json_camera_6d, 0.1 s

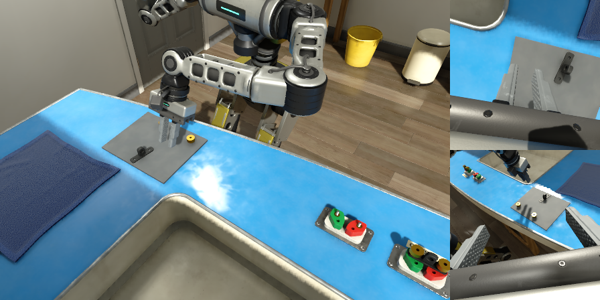R -256 -477 983, 23 93 -30, -97 19 -17, 110. L -150 -27 844, -21 85 49, -83 -42 37, 22. Base. Camera 688, -3 -70 -72
{"right": {"position": [-0.256, -0.477, 0.983], "rotation": [0.102, -0.328, -0.939, -0.968, 0.186, -0.170], "gripper": 0.110}, "left": {"position": [-0.150, -0.027, 0.844], "rotation": [-0.521, 0.328, -0.788, -0.827, -0.422, 0.371], "gripper": 0.022}, "base": [0.000, 0.000, 0.000]}

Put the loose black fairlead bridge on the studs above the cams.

{"right": {"position": [-0.256, -0.477, 0.983], "rotation": [0.101, -0.329, -0.939, -0.968, 0.186, -0.170], "gripper": 0.110}, "left": {"position": [-0.198, -0.035, 0.868], "rotation": [-0.596, 0.280, -0.753, -0.772, -0.457, 0.441], "gripper": 0.022}, "base": [0.000, 0.000, 0.000]}
